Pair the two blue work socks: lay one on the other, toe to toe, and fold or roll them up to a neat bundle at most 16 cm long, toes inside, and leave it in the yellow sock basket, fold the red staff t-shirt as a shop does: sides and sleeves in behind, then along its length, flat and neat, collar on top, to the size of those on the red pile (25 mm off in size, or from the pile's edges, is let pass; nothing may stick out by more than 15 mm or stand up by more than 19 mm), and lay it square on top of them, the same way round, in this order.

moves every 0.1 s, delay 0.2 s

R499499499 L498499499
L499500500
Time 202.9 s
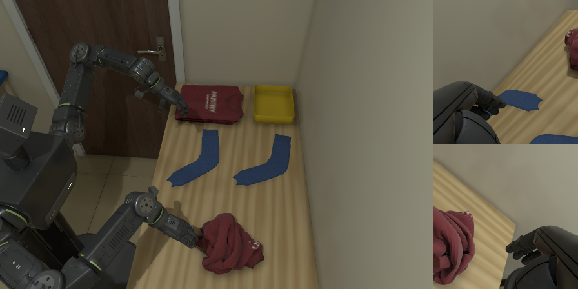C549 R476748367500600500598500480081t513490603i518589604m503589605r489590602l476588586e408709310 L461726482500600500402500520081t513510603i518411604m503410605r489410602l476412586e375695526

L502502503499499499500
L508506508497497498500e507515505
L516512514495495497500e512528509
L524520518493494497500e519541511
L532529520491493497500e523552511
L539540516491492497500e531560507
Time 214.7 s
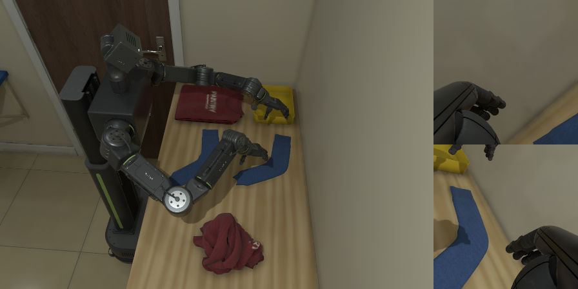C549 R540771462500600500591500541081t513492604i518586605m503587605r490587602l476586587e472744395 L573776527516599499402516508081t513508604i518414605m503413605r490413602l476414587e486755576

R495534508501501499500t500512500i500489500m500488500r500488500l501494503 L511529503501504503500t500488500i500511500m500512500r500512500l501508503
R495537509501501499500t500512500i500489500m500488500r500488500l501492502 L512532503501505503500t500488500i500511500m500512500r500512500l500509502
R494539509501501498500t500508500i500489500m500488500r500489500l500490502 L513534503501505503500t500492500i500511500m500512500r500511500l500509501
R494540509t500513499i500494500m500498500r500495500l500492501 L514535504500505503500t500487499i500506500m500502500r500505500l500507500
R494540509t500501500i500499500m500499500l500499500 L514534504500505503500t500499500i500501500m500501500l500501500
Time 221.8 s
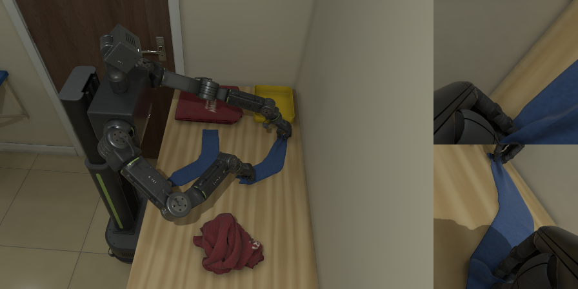C549 R536814471501600500592499539001t513532605i518544606m503546606r490544603l477546592e468764402 L587814530501600500403501525003t513472605i518458605m503455605r490455603l476454592e492754550

Rt500506499m500494499r500495500l500495500 Lt500493500i500504499m500505500r500506500l500505500
Rt500505499i499497499m500498499 Lt500498500m500505500l500504500
Rt501513496i498493498m500497498 Lt501489497i499506498m500503499
Rt503526489i498486494m501493496 Lt503474489i498513494m501507496
Rt505538478i497478489m501489494 Lt505461479i497520489m501510494
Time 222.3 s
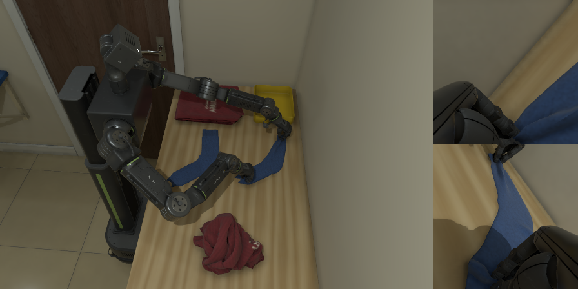C549 R536814471501600500592499539000t512532606i518544606m503544606r489539603l477540592e468764402 L587814530501600500403501525000t513471606i518459605m503459606r489462603l477459592e492754550

Rt508544470i499474486m501487493 Lt507456471i496524485m501513492
Rt509544470 Lt507456471
hold
Ri497475486
hold
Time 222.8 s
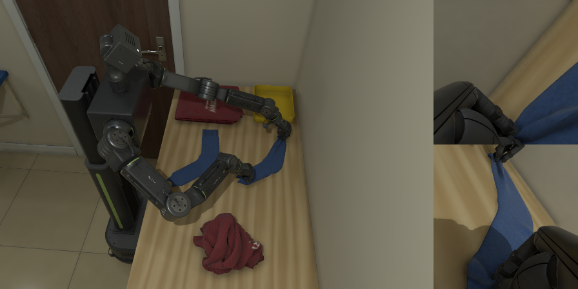C549 R536814470501600500592499539000t512534605i518543606m505544606r489538603l477540592e468764402 L587814530501600500403501525000t513468605i518459605m504460605r490462603l477460592e492754550

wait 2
R499500500 L497500501
R498497501 L497497501
R498494501 L497494500
R498491502 L496491500
R498488501 L495487500
R498486501 L495485500
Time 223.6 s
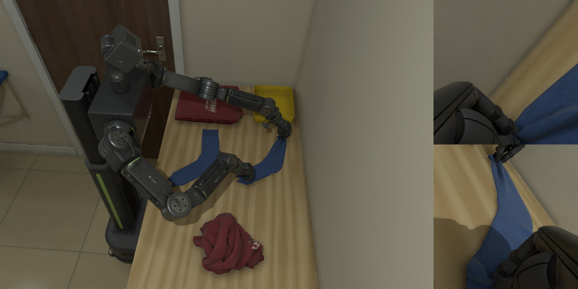C549 R536813471501600500592499539000t512534605i518543606m505544606r489538603l477540592e468763401 L586813530501600500403501525000t513467605i519458605m504460605r490462603l477460592e492755553

R498482500 L494481499t507459472
R499477498500499500500 L492477499499499500500
R499470496500498500500 L490470499499498500500
R500463494500498500500 L488464500500497499500e498494523
R500458492500497500500 L487458501500497499500
